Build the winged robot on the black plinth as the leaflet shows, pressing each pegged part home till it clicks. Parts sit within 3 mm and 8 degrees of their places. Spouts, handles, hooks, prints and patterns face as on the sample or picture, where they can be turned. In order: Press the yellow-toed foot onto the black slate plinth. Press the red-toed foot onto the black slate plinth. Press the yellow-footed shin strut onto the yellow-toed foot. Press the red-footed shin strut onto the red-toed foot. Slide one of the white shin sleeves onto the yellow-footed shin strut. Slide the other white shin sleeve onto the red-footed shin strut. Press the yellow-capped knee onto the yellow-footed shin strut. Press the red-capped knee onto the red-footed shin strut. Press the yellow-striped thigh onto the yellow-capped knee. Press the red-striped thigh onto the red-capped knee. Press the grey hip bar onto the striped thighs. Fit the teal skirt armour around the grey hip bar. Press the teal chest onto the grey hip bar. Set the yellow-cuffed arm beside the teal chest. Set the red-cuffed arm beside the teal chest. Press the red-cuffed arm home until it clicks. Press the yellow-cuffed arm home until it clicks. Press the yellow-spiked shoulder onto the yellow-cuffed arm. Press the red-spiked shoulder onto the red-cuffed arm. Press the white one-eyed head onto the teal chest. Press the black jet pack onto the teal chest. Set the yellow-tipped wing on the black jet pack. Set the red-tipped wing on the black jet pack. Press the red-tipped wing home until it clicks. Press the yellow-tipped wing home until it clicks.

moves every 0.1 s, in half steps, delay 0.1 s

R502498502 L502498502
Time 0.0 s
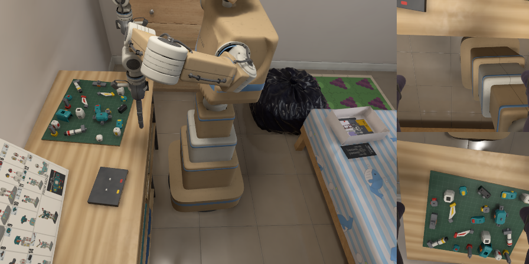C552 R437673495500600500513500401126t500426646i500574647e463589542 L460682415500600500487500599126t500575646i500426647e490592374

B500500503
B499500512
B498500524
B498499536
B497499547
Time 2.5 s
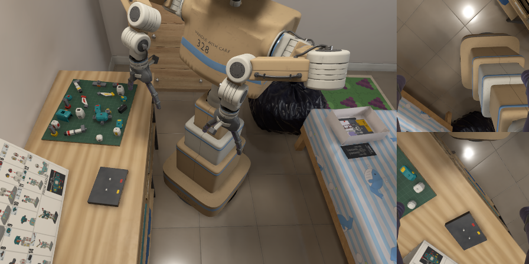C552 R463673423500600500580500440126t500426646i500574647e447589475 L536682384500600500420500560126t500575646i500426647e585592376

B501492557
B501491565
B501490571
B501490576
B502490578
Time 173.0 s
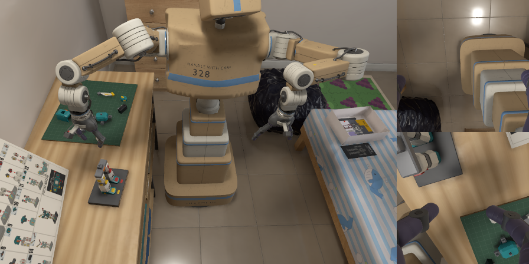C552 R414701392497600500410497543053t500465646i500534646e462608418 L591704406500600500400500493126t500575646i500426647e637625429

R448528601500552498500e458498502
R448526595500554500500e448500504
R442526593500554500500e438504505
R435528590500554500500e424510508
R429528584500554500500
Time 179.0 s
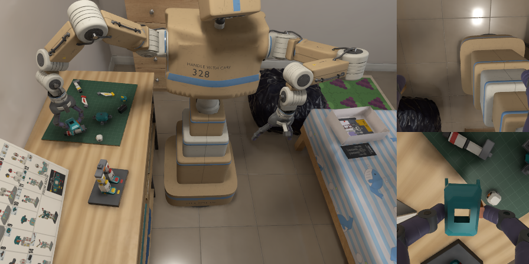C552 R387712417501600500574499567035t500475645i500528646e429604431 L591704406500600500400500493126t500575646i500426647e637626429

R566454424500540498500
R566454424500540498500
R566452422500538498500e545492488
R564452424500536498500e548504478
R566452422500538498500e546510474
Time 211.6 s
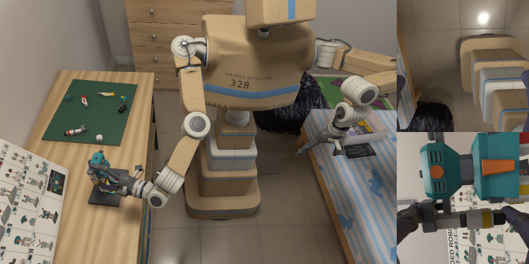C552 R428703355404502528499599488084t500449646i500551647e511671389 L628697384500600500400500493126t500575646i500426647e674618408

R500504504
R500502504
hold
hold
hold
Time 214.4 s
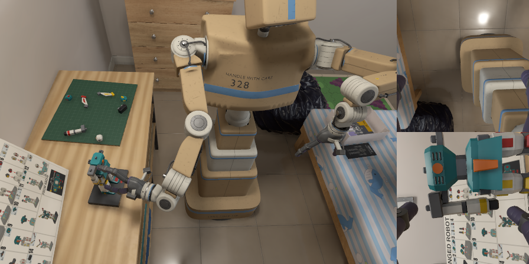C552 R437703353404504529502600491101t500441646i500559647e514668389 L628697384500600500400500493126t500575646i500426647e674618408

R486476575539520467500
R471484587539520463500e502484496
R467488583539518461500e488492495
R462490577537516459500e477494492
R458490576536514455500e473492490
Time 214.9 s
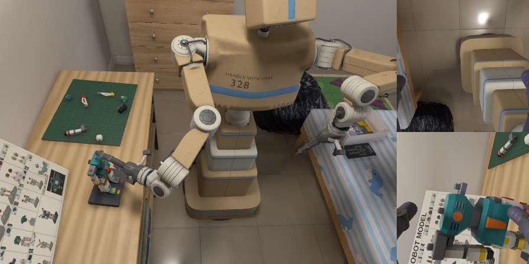C552 R436698370413519546531593521103t500440646i500559647e518663388 L628697385500600500400500493126t500575646i500426647e674618408

R454490568534512455500e463484485
R449490561532510455500e452474482
R441490557532510451500e436460481
R436492554530508449500e420456481
R432492550528506447500e402452484
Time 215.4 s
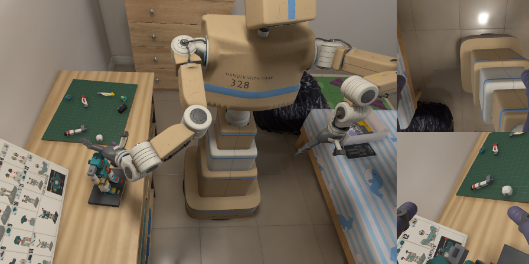C552 R424696387431534563567562540103t500440646i500559647e508658385 L628697384500600500400500493126t500575646i500426647e674618408

R428492546526502448500e391454493
R422496547522502448500e376450507
R422502547518500450500e367458521
R439518535513500459500e378472532
R464528523510500471500e406490532
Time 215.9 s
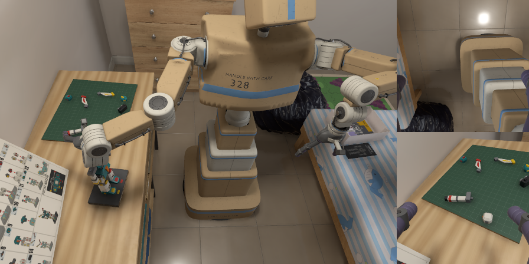C552 R405696399453547575587514546103t500440646i500559647e479646385 L628697384500600500400500493126t500575646i500426647e674618408

R487520511505500486500e450500520
hold
hold
hold
hold
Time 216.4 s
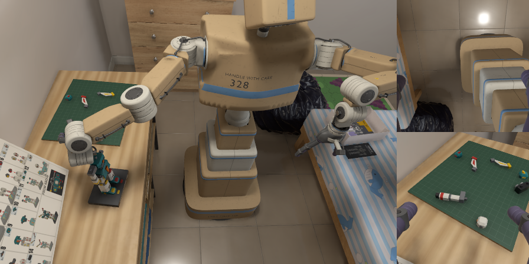C552 R400701401460550577589500546103t500440646i500559647e467645389 L628697384500600500400500493126t500575646i500426647e674618408

hold
hold
hold
hold
B497498500
B489491500
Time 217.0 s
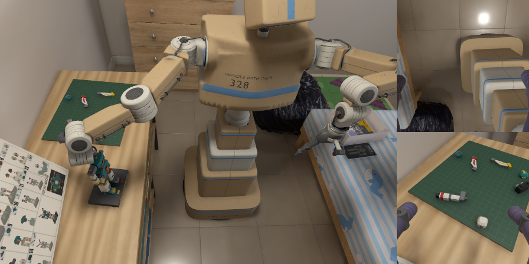C552 R400701401460550577589500546103t500440646i500559647e467645389 L628697384500600500400500493126t500575646i500426647e674618408

B478482500
B469474500
R497500510 B463469500
B462468500
B465471500
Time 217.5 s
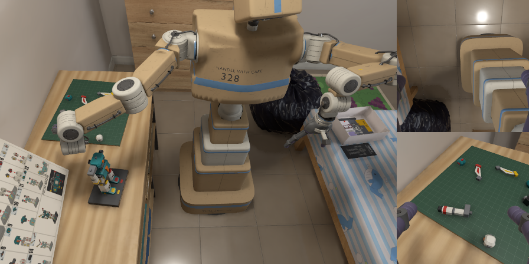C552 R389701413460550577589500546103t500440646i500559647e456645400 L617697396500600500400500493126t500575646i500426647e664618419

B473478500
B483486500
hold
hold
hold
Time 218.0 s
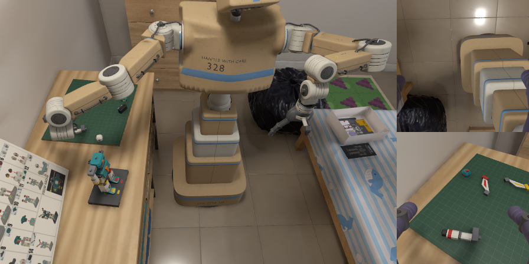C552 R378701424460550577589500547103t500440646i500559647e446645411 L606697407500600500400500493126t500575646i500426647e653618430

hold
hold
R502520504
R506544497
R506564496 L504500502
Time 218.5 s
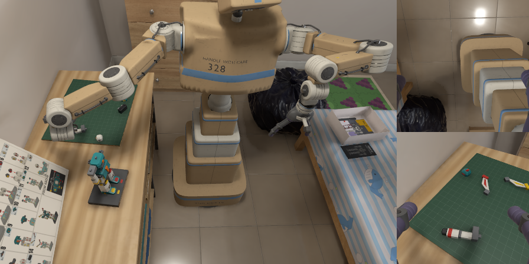C552 R379703423460550577589500547103t500440646i500559647e445646412 L606697407500600500400500493126t500575646i500426647e653618430

R506578496
R506586496
R504588496
R502584498498498498500
R500578502 L502498502
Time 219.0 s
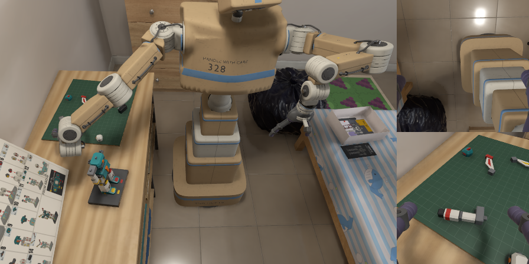C552 R379724421460549577589500546103t500440646i500559647e439660417 L606697407500600500400500493126t500575646i500426647e653618430

R497560510
R494540519
R497518514
R501504508
R502496504498500500500
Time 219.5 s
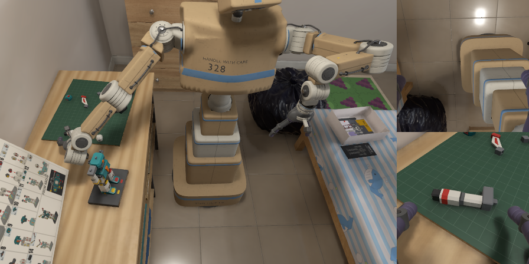C552 R378739423460550577588499547103t500440646i500559647e436674424 L606697407500600500400500493126t500575646i500426647e653618430

hold
R501496508e505496494
R496504520e509496491
R489514533e507500493
R484522544e500506504
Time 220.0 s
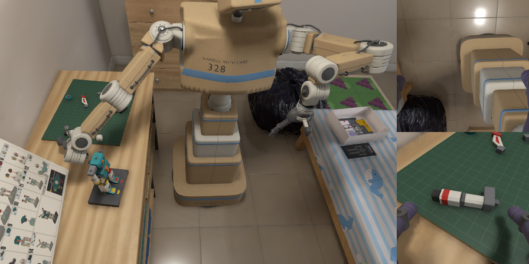C552 R377740425460551577589500546103t500440646i500559647e437673423 L606697407500600500400500493126t500575646i500426647e653618430

R482522544
R483518538
R490512527
R495502516
hold
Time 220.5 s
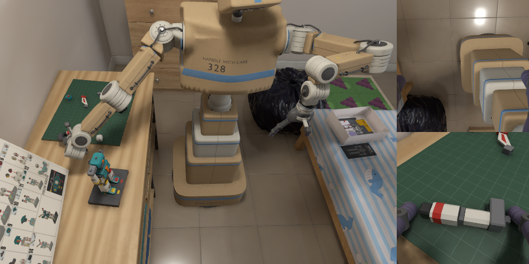C552 R373746434460550577589500546103t500440646i500559647e436675426 L606697407500600500400500493126t500575646i500426647e653618430

hold
Rt500506500i500495500
Rt500512500i500489500
Rt500511500i500489500
Rt500503500i500489500
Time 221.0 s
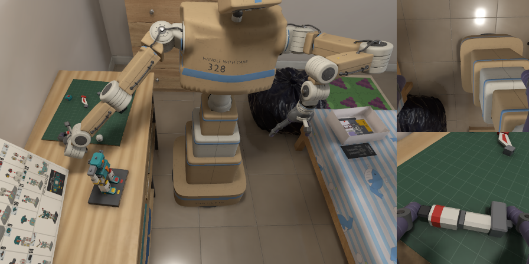C552 R372746434460551576589500547090t500447646i500554647e436675426 L606697407500600500400500493126t500575646i500426647e653618430

Rt500513501i500473499
Rt500534496i500446488
Rt500552487i500430472
hold
Rt500553484i500429468
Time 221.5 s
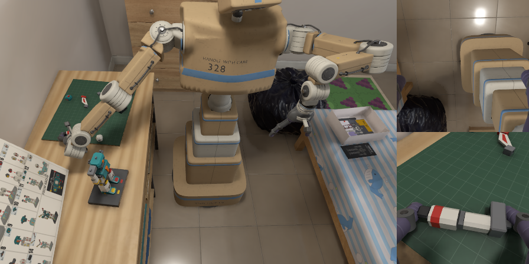C552 R372746434460551576589500547085t500448646i500551647e436675426 L606697407500600500400500493126t500575646i500426647e653618430

Rt500552485
hold
R504494504
R504476504
R504452504
R504428504
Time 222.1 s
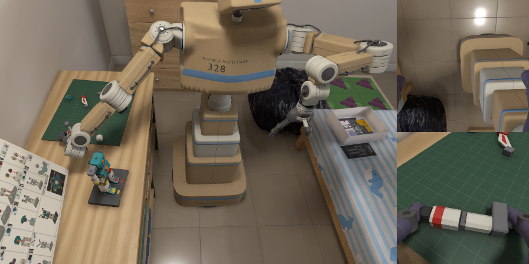C552 R372744434460551576588500547085t500450646i500552646e437673424 L606697407500600500400500493126t500575646i500426647e653618430

R502410504
R502400504
R502400504
R502402504
R502408504
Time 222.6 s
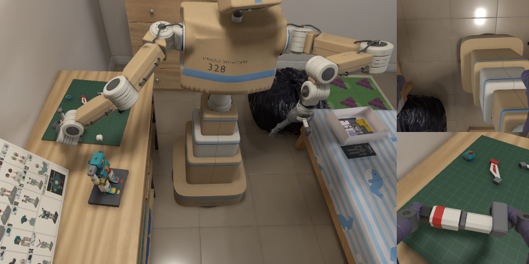C552 R373723434460551576588500547085t500450646i500552646e447656412 L607697407500600500400500493126t500575646i500426647e653618430

R502424504
R502440504
R502464504
R502486504
hold
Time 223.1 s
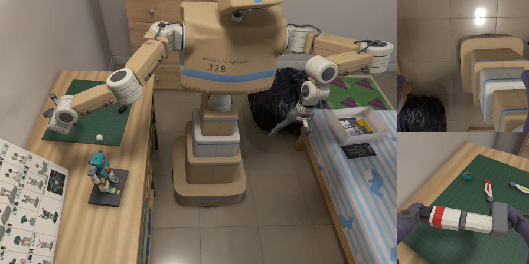C552 R373706434460551576588500547085t500450646i500552646e452646409 L607697407500600500400500493126t500575646i500426647e653618430

hold
B503503500
B510513500
B520525500
B528535499
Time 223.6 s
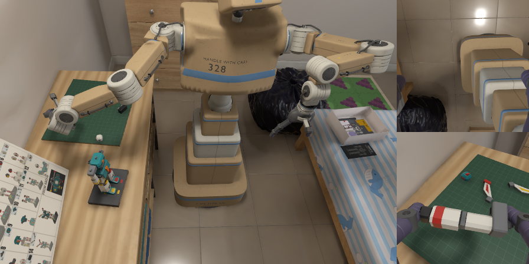C552 R374706433460551576588499547085t500450646i500552646e454646407 L608696406500600500400500493126t500575646i500426647e655618429

B531539499
B527535500
B520525500
B510511500
hold
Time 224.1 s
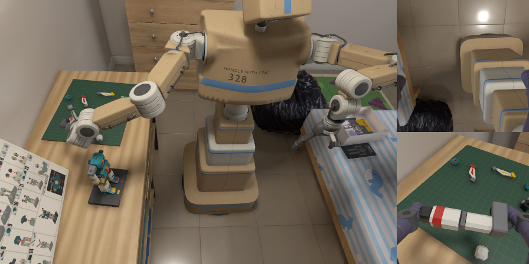C552 R394705420460550577589500546085t500450646i500552646e472646395 L628697392499600500400499493126t500575646i500426647e673618416

hold
hold
hold
hold
hold
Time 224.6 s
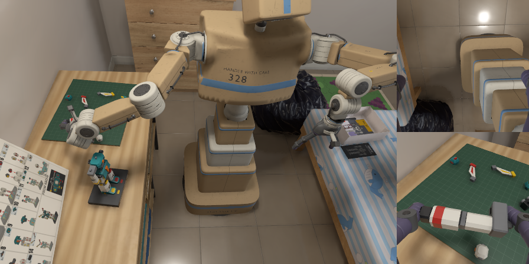C552 R393706420460550577589500546085t500450646i500552646e472646395 L627697392500600500400500493126t500575646i500426647e673618416

hold
hold
R502496502e494508503
Re487518507
Re483520508
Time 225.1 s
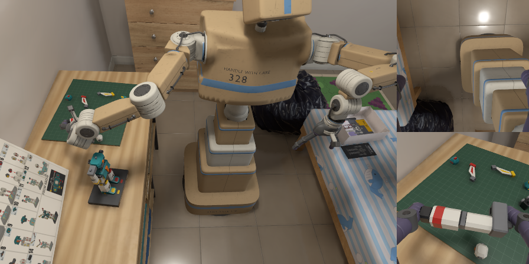C552 R393706420460551576589500546085t500450646i500552646e472647395 L627697392500600500400500493126t500575646i500426647e673618416

Re479518510
Re475516512
Re469516515
Re465512517
R506494497501490494500e491522511
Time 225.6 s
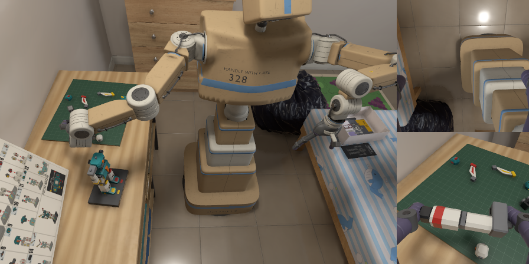C552 R393706420460550576588500547085t500450646i500552646e467652397 L627697392500600500400500493126t500575646i500426647e673618416

R515492485503472484500
R524492472504456478500
R525490466504450478500
R521490468506446479500
R518492472509446483500
